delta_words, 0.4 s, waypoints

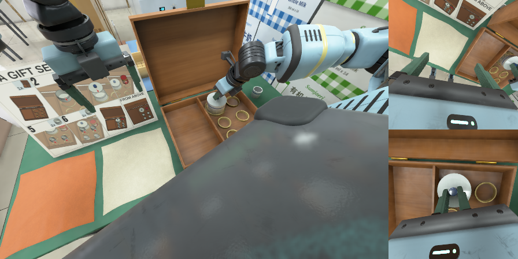R 103 395 418, -27 91 31, 77 1 64, 21. L -197 231 242, 0 100 0, 80 0 60, 110. Base. Head -36 58. Camera 490, 0 85 53, 100 0 0

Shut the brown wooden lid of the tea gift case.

R up 4 tipaway 0 open 11 L right 0
